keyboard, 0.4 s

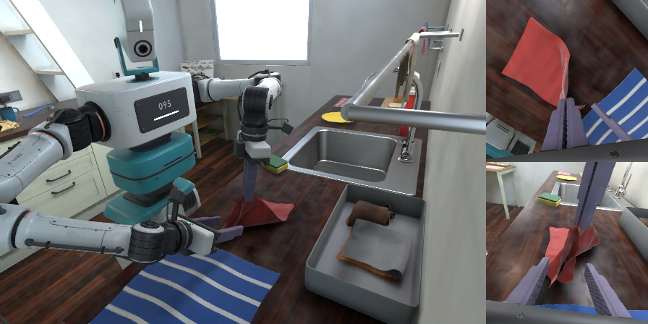R -71 476 595, 51 47 72, 82 1 -58, 64. L -12 418 646, -14 99 -4, 29 0 -96, 3. Base. Camera 1444, -3 44 90, 100 6 0

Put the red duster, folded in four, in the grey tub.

R> d11 f11 w21 L> x3
